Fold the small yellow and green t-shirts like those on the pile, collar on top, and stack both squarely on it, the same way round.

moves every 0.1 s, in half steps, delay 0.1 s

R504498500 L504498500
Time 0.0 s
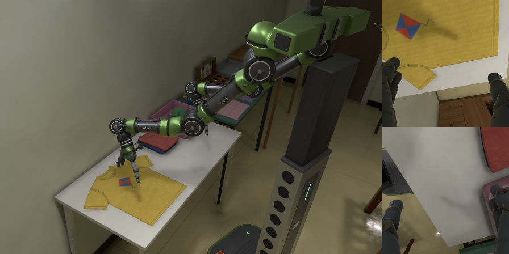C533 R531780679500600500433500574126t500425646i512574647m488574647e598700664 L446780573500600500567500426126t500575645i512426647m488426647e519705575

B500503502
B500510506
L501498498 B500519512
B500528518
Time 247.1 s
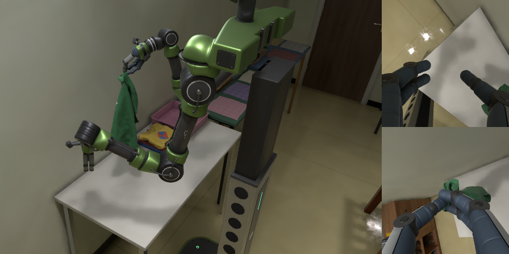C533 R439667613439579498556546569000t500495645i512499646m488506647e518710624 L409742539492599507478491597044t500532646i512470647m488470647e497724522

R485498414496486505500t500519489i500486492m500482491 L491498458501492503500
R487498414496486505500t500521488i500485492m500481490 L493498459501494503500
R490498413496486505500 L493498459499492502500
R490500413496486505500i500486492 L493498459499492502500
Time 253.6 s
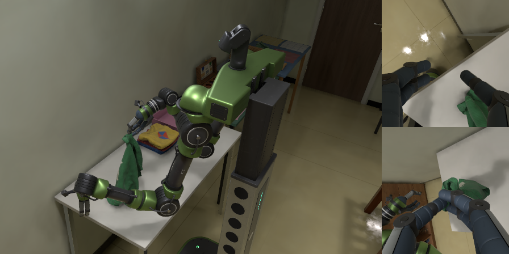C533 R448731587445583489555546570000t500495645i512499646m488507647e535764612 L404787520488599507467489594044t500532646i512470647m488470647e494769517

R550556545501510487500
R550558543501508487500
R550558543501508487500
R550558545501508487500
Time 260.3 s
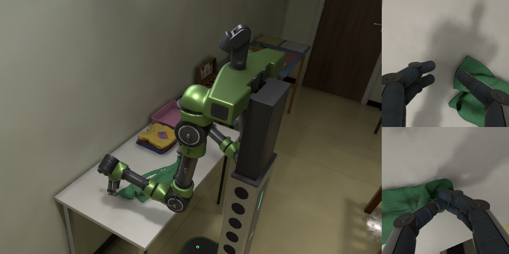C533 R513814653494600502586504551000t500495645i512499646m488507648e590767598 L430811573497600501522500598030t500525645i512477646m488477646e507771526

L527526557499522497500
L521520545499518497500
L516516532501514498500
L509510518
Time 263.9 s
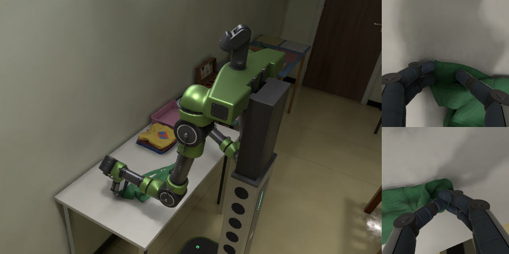C533 R513814653494600502586504551000t500495645i512499646m488507648e590767598 L433826587501600501554498584030t500525645i512477646m488477646e500770531

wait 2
L503504499t500496500i500505500m500503501
hold
Lt500496500i500505500m500504501
L503504499t500496500i500505500m500504500
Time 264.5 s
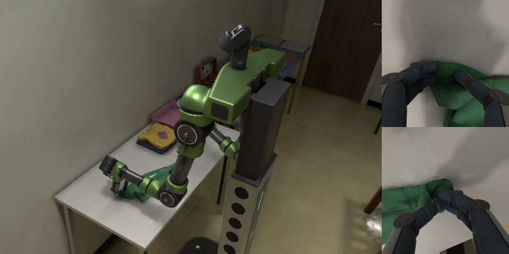C533 R513814653494600502586504551000t500495645i512499646m488507648e590767598 L433826587501600501554499584025t500522645i512480647m488479646e499770531

Lt500496500i500505500m500504500
Lt500496500i500505500m500504500
Lt500496500i500505500m500503501
Lt500496501i500505500m500503501
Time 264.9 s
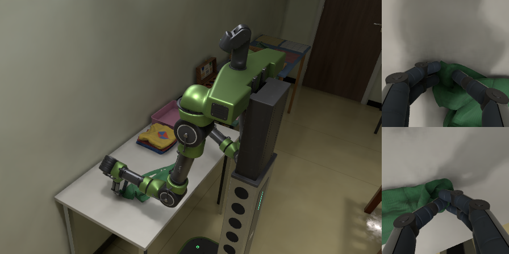C533 R513814653494600502586504551000t500495645i512499646m488507648e590767598 L433826587501600501554498584015t500518645i512485647m488484646e499770531

Lt500496501i500505500m500503501
Lt500496500i500505500m500504501
Lt500495500i500505500m500504501
Lt500495500i500505500m500504500
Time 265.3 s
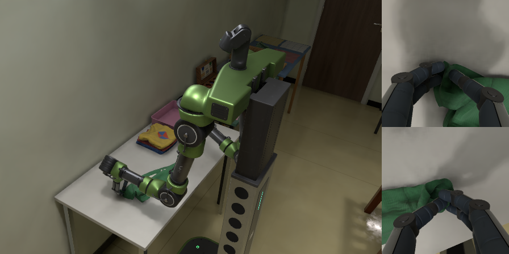C533 R513814653494600502586504551000t500495645i512499646m488507648e590767598 L433826587501600501554498584006t500513646i512491647m488489646e499770531

Lt500495500i500506500m500505500
Lt500497500i500506499m500505500
Lt500500499i500506499m500505500
L502504496m500506500
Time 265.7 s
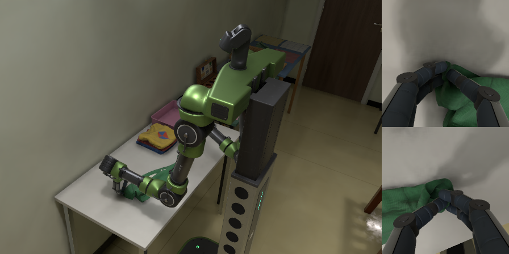C533 R513814653494600502586504551000t500495645i512499646m488507648e590767598 L433825587501600501554498584000t500510646i512494648m488493647e499770531

Lm500506500
L503504499t500493498i500506497m500504498
Lt500484493i500512494m500509495
Lt500476488i500518490m500515491
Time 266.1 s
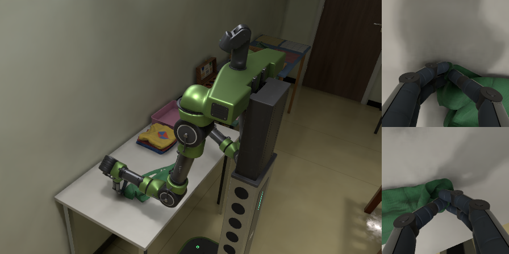C533 R513814653494600502586504551000t500495645i512499646m488507648e590767598 L433825587501600501554498584000t500512646i512497647m488496647e499770531

Lt500476487i500519490m500517491
hold
Li500519490
hold
L503504499
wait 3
L502506496
hold
L502504496
hold
hold
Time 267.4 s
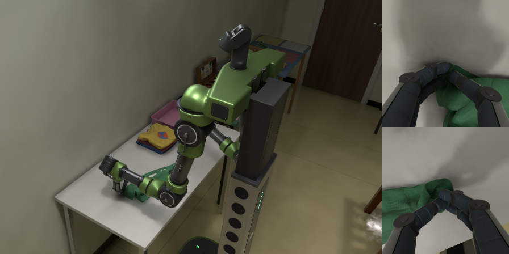C533 R513814653494600502586504551000t500495645i512499646m488507648e590767598 L433826587501600501554498584000t500510645i512498647m488497646e500770531

hold
R497492501 L502496496499498502500
R490482502 L501486494501494503500
R481470507501500503500 L497472492500490504500
R475460511503500504500 L494458489502486505500
R469450514505500504500 L493444488503484508500
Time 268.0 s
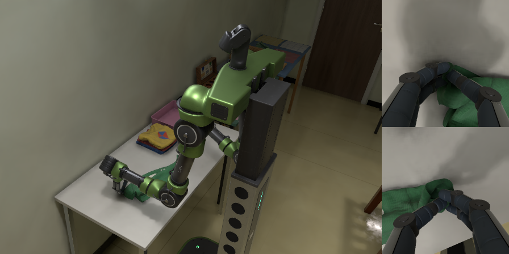C533 R511811653494600503586504551000t500495645i512499646m488507648e589768599 L433824586500600502551499586000t500510645i512498647m488497646e501770530

R464442516504500506500 L492436485503480508500
R461436517504500506500 L491430487505480509500
R459436516504500506500 L489428486505480509500
R459434516506500507500 L488428488507482510500
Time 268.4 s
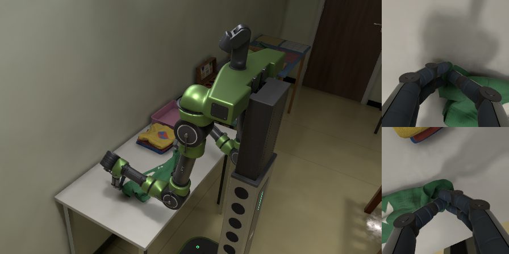C533 R505802656491599505586506551000t500495645i512499646m488507648e585769604 L431814584495600503542499591000t500510645i512498647m488497646e503770529

R459434516506500507500 L488428488507484510500
R459434516505500509500 L490428489507484510500
R459436516505500509500 L490426489507484510500
R459434516505500509500 L487426490507486508500
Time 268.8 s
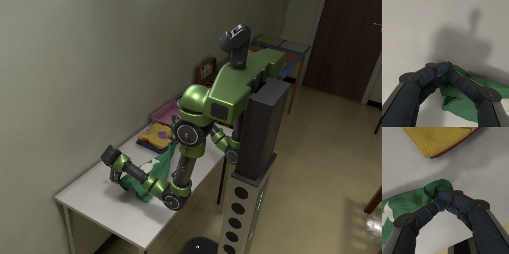C533 R498792659487599508586507551000t500495645i512499646m488507648e580771610 L429802582489599506533498594000t500510645i512498647m488497646e505771528

R459434516505500509500 L485426491507486508500
R460434515505502509500 L484426492509486509500
R460434515505502509500 L484426492508486511500
R460434515505502509500 L483426494508486511500
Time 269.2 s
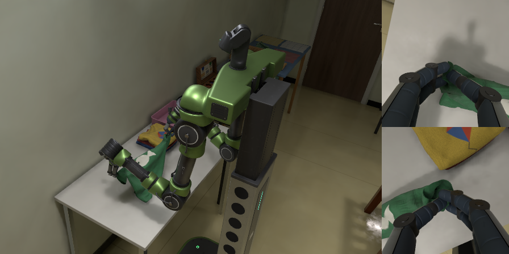C533 R491781662482598510585510551000t500495645i512499646m488507648e573771617 L426790581484598509525495597000t500510645i512498647m488497646e504770528

R460434515506500511500 L481424493508486511500
R460434515506500511500 L480424495511488510500
R460434515506500511500 L480424495511488510500
R462434515506502511500 L479424497511488510500
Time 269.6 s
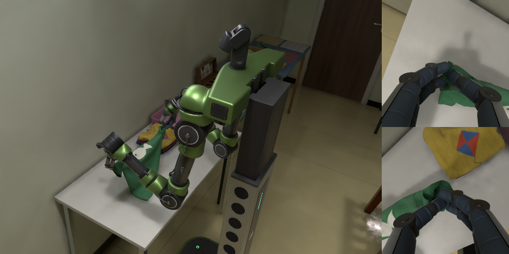C533 R484770665476596514585514551000t500495645i512499646m488507648e565771623 L423777580477596513517491598000t500510645i512498647m488497646e501770528

R462434515506502511500 L477424498508488511500
R462436515506502511500 L477424498508488511500
R461436513506502511500 L477426498511490510500
R461436513507502512500 L476424500511490510500
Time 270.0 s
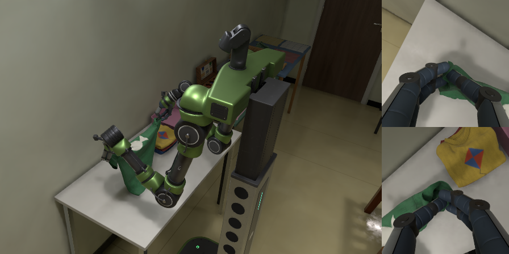C533 R477759667471594517585517550000t500495645i512499646m488507648e557770629 L418764580471594517511486598000t500510645i512498647m488497646e495769530

R464436512507502512500 L476426500511492510500
R463436514507502512500 L475426502510492511500
R465436514507502512500 L475426502510492511500
R464436512507502514500 L474424503510492511500
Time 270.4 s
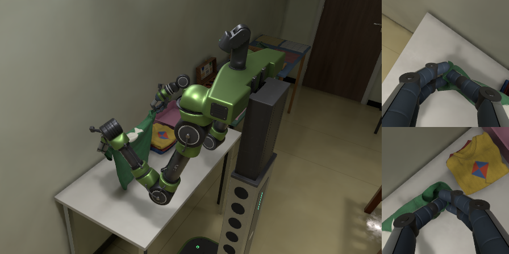C533 R470748670465591521584521550000t500495645i512499646m488507648e549767634 L414752580465591521507480598000t500510645i512498647m488497646e489767532

R466438511505502513500 L474426503510494511500
R467442509505502513500 L474432503508494511500
R472450509506502511500 L479440503508496511500
R479460508505502509500 L483452503507496508500
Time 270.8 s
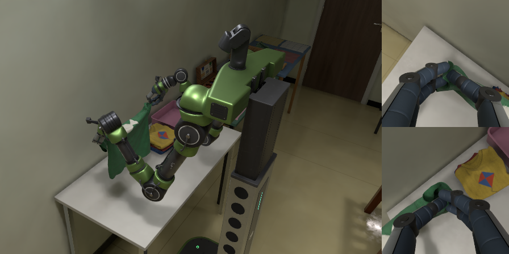C533 R463738672458588524583526550000t500495645i512499646m488507647e542764639 L409740581458587524504475597000t500510645i512498647m488497646e481764534

R486470507504500506500 L488464501
R492482503 L494478499503500504500
R497490501501500503500 L498488499
hold
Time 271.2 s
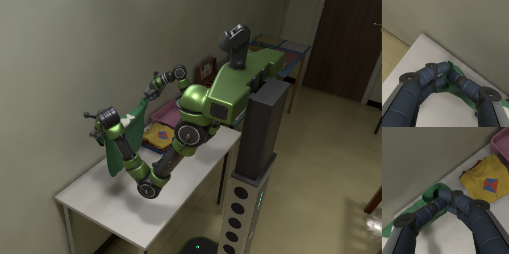C533 R460732673455585526582528550000t500495645i512499646m488507647e538762641 L406733581455585526504472596000t500510645i512498647m488497646e476762535

hold
hold
hold
hold
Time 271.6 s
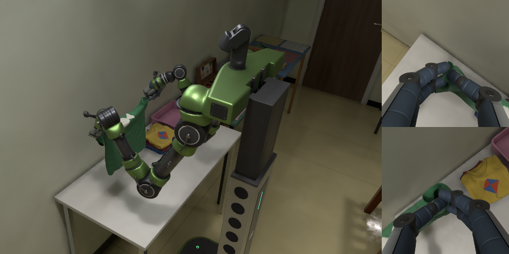C533 R459732673454585527582528550000t500495645i512499646m488507647e538762641 L406733581454585527504472596000t500510645i512498647m488497646e476762535

hold
R495500502 L495498502
R484500506499502502500 L484498506
R470500512499504502500 L470500512
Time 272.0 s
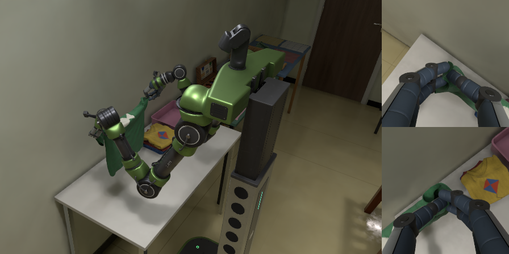C533 R459732673454585527582528550000t500495645i512499646m488507647e538762641 L406733581454585527504472596000t500510645i512498647m488497646e476762535

R458502518497506501500 L457502517
R446506521497506501500 L445506523502498501500
R441512523496506503500 L440510525
R445526523 L443520522
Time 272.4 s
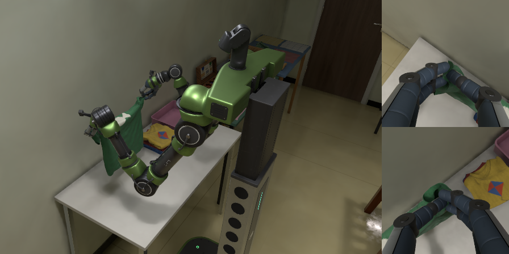C533 R453733676455585527583529547000t500495645i512499646m488507647e534760642 L399733584454585526504472596000t500510645i512498647m488497646e473760536

R454538518498504504500 L453534516500500500500
R476554509498502499500 L475550506498502499500
R498564499497500496500 L496562498497502496500
R512570493498498495500 L512568493495504496500
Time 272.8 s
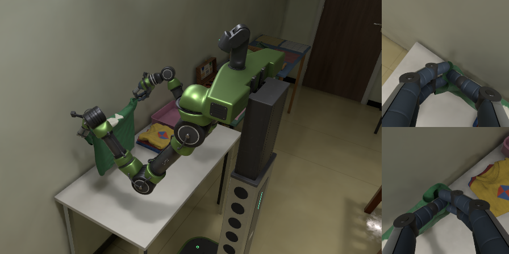C533 R444739679455585526584530545000t500495645i512499646m488507647e534760642 L390739587455585526504472596000t500510645i512498647m488497646e471759537

R520572490499496493500 L520570490494504495500
R524570487498496490500 L524570487494504495500
R527570484498496490500 L526570486493504492500
R531566481496496489500 L533568482493504492500
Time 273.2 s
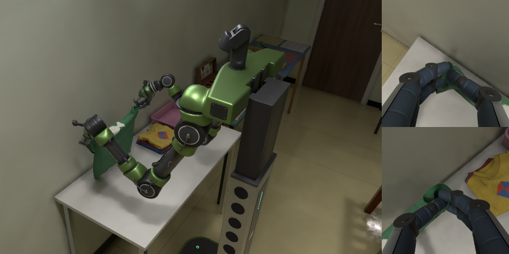C533 R446751678458587525584527546000t500495645i512499646m488507647e540764638 L393750586458587525505475597000t500510645i512498647m488497646e478762535

R537564478495496491500 L537564478493504492500
R542558476495496491500 L542560476493504492500
R548556474495496491500 L548556474493504492500
R551552471498496490500 L551552471493504492500
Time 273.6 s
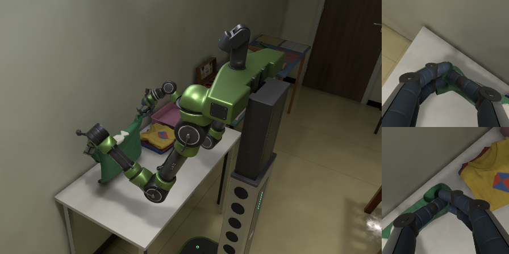C533 R452762675463590522585524547000t500495645i512499646m488507648e547767633 L398762583462590522506479598000t500510645i512498647m488497646e485766532

R552550469498496490500 L554548470493504490500
R554546470496496489500 L554546470495504491500
R555544468495496491500 L555544468495504491500
R556544469495496491500 L555544468493502492500
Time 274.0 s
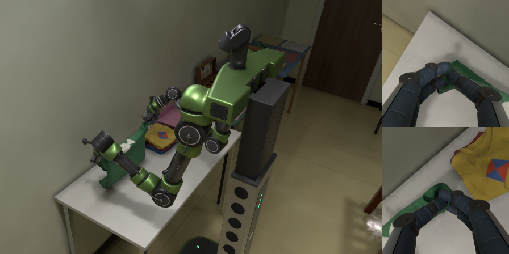C533 R460771670467592519585520549000t500495645i512499646m488507648e555769628 L407771578467593519508482598000t500510645i512498647m488497646e494769529

R557544467495496491500 L555542466493502492500
R557542467495496491500 L557542467493504492500
R557542467496496489500 L557542467494504493500
R555542466498496490500 L556544469494504493500
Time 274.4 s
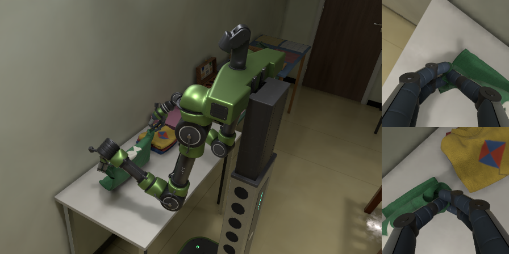C533 R470779664471594516585517551000t500495645i512499646m488507648e564771623 L416778572472595516509486599000t500510645i512498647m488497646e503770526

R555544468497496492500 L555544468494504493500
R555546468495496491500 L555544468493504492500
R555546468495496491500 L555546468493504490500
R554548470495496491500 L554548470493504490500
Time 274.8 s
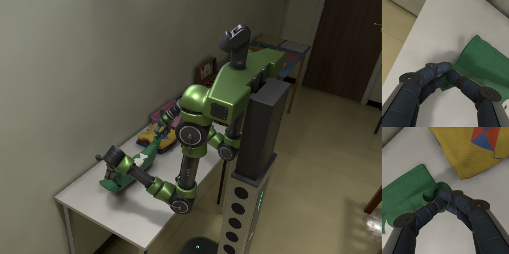C533 R479786659476596514584513552000t500495645i512499646m488507648e572771617 L425786567476596514510488599000t500510645i512498647m488497646e512771523

R552548469497496492500 L554550470494506493500
R551550471496494489500 L551550471494506493500
R552550469496494489500 L551550471494506493500
R551552471495494491500 L551552471493506492500
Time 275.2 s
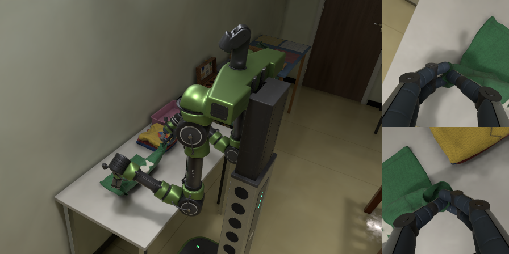C533 R488794654481597511583510554000t500495645i512499646m488507648e581771612 L434794562481598511513491599000t500510645i512498647m488497646e522771521

R551552471497494492500 L551552471493506492500
R549552470497494492500 L549552470494506493500
R549552470495494491500 L549552470494506493500
R549552470495494491500 L551552471495506491500
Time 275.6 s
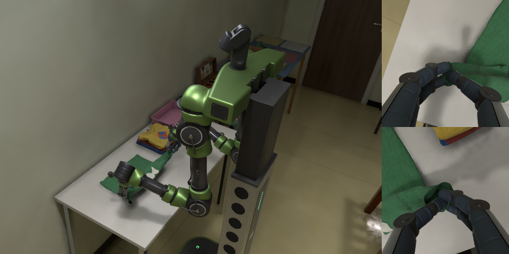C533 R496803649486599509582507557000t500495645i512499646m488507648e588769606 L442803557486599508516494599000t500510645i512498647m488497646e530770520

R551552471495492491500 L551552471495508491500
R551552471495492491500 L550552473494508493500
R548552472497492492500 L548552472494508493500
R546548473497494492500 L545548475494506493500
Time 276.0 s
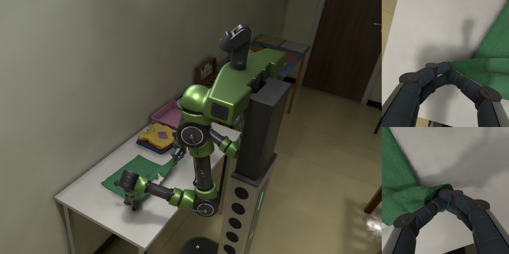C533 R504812644490599505580505560000t500495645i512499646m488507648e594767602 L451812552491599506520496598000t500510645i512498647m488497646e537769519

R540544475497494492500 L540542475494506493500
R533534482 L533534480
R524526487497496496500 L524524487497504496500
R515514492 L514514493
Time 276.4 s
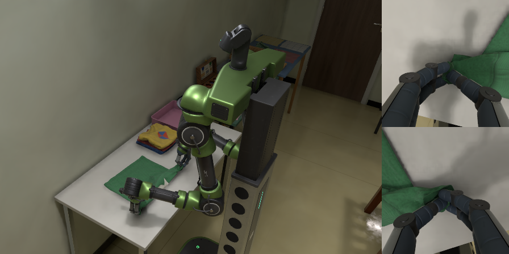C533 R511820640494600504578502563000t500495645i512499646m488507648e598765598 L458820548494600503523498597000t500510645i512498647m488497646e542767520

hold
hold
hold
hold
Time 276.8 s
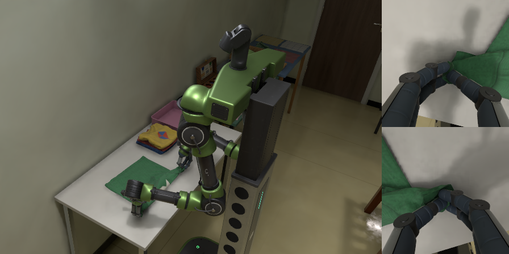C533 R513822639495600503577502564000t500495645i512499646m488507648e599765597 L460822547495600503524499597000t500510645i512498647m488497646e544767520

Rt500507497i500496498m500492496 Lt500480489i500515491m500513492
Rt500498499i500506500m500501498 Lt500492495i500502496m500501497
Rt500487501i500515501m500510499 Lt500506500i500487499m500488500
Rt500484501i500519501m500513499 Lt500512501i500483500m500484501
Rt500486501i500516501m500512500 Lt500514502i500483501m500484501
Rt500493500 Lt500508501i500490501m500491501
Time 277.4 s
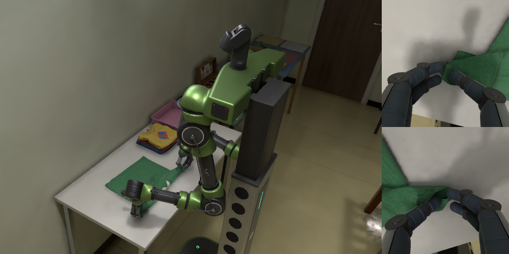C533 R513822639495600503577502564015t500482645i512514646m488516646e599765597 L460822547495600503524499597015t500517645i512485646m488485646e544767520

Rt500498500m500503500 Li500497500m500497500
Ri500502500
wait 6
R501490503t500492500i500508500m500507500 L501492498t500507500i500493500m500493500
R503480504501502498500 L498482495501498498500
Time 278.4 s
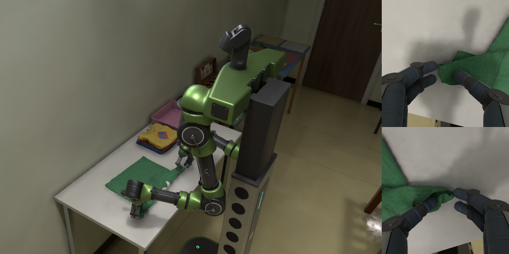C533 R513822639495600503577502564025t500478645i512520647m488521646e599765597 L460822547495600503524499597025t500522645i512479646m488479646e544767520

R503466508499504497500t500494500i500506500 L496466494499496497500m500494500
R499456506499504497500 L495454497499496497500
R483456503497504496500 L491456514497494496500
R465464495498502495500 L490464535497494496500
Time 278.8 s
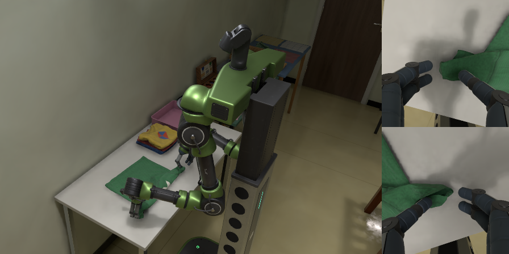C533 R513817640496600502578502562039t500471645i512528647m488527646e598765598 L459817547496600502523499597039t500529645i512473646m488473646e543767520

R447476486498500495500 L489478557497494496500
R435486479497498496500 L491488571499496497500
R430494474 L493494576499498497500
R431496472498498499500 L493496576501498498500
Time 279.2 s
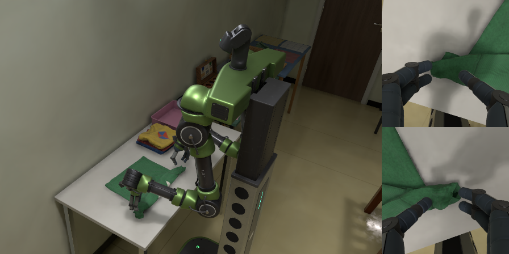C533 R506813638499600501578500562039t500471645i512528647m488527646e594768604 L457813554498600500520500598039t500529645i512472646m488472646e538769517

R432498471 L495496577501498498500
R432498471498496499500 L494496579
R431498472 L494498579
R429498472 L492498578501498498500
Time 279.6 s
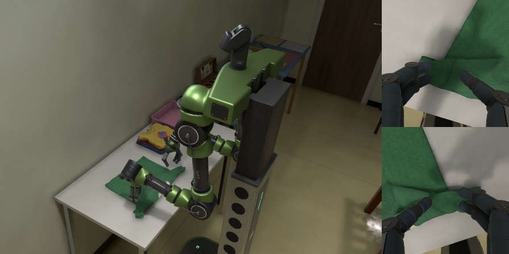C533 R494812633500600500578500563039t500471645i512528647m488527646e587770611 L456812568499600500519500598039t500529645i512472646m488472646e531770516

R429498472500498500500 L491498577
R430498474 L491500577
R431506477 L487506576
R433514478 L486514573
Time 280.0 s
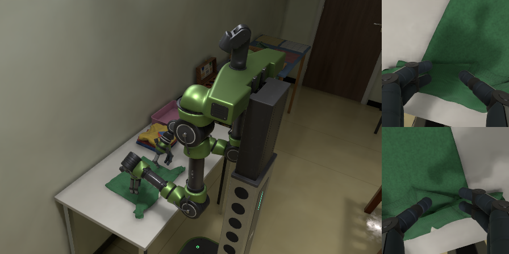C533 R482812629501600500577499564039t500471645i512528647m488527646e577771616 L454812581500600500518500598039t500529645i512472646m488472646e523771518

R440524481 L486522564
R449528485 L488526554
R463526489 L490524540
R473518492 L493520530
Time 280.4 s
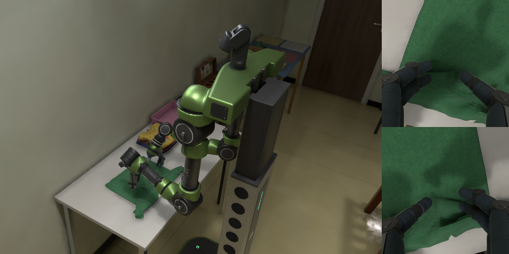C533 R471816626501600500577499564039t500471645i512528647m488527646e568771619 L452816592501600500518500598039t500529645i512472646m488472646e516771522

R485510495
R493504497
hold
hold
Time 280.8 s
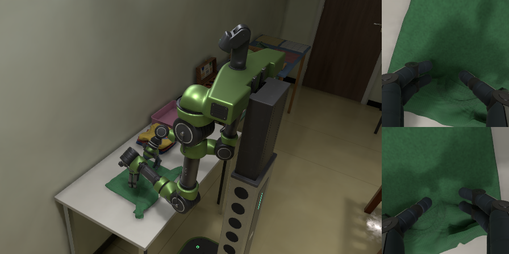C533 R468818625500600500577499564039t500471645i512528647m488527646e565771619 L451818596500600500518500598039t500529645i512472646m488472646e514771524

hold
R504504502 L499504497
R503508504 L497508496
R506514505 L499514493
R508518506 L498518490
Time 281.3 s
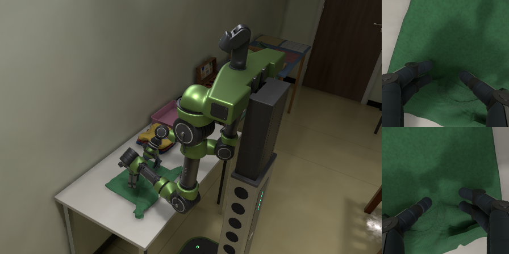C533 R468819625500600500577500564039t500471645i512528647m488527646e565771619 L450819596500600500518500598039t500529645i512472646m488472646e514771524

R510524507 L501524487
R514526504 L505526485499500502500
R521522499 L513522482
R528514491 L521516479
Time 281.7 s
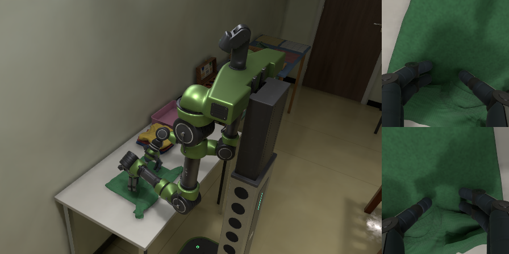C533 R469823626500600500577500564039t500471645i512528647m488527646e567771619 L450823594500600500518500598039t500529645i512472646m488472646e515771523

R533508487 L527508480
R533502482 L532502479
R533500480 L533500480
R533500480 L533500480
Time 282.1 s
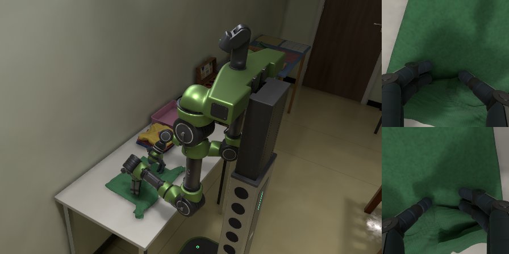C533 R474825624500600500577500564039t500471645i512528647m488527646e572771618 L455825590500600500518500598039t500529645i512472646m488472646e519771520

R533500480 L533500480
R533500480 L533500480
R533498480 L533500480
R533498480 L533498480
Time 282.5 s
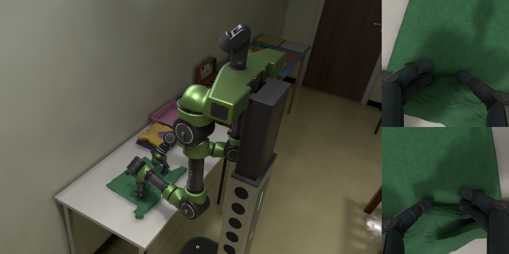C533 R480825621500600500577500564039t500471645i512528647m488527646e577771617 L460825587500600500518500598039t500529645i512472646m488472646e524771516

R533498480 L533498480
R533500480 L533498480
R533498480 L533498480
R535498481 L533498480
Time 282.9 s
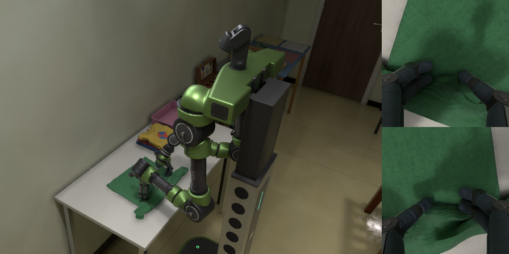C533 R485825617500600500577500564039t500471645i512528647m488527646e583771616 L465825584500600500518500598039t500529645i512472646m488472646e528770512

R535498481 L535498481
R533498480 L535500481
R533498480 L533500480
R533498480 L533498480
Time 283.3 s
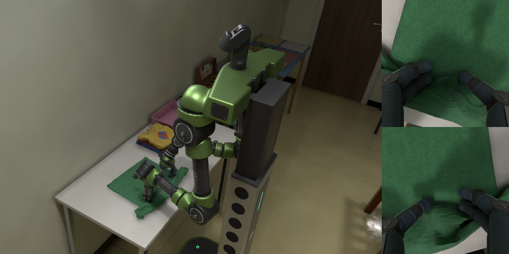C533 R491825614500600500577500564039t500471645i512528647m488527646e589770616 L471825581500600500518500598039t500529645i512472646m488472646e533769508

R533498480 L533498480
R533498480 L533498480
R531498481 L531498481
R529500485 L527498484
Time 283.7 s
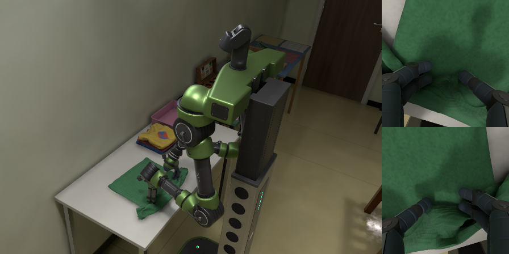C533 R496824611500600500577500564039t500471645i512528647m488527646e595768616 L476824577500600500518500598039t500529645i512472646m488472646e537767503

R521498488 L521498488
R516498490 L518498491
R510498493
R505500498
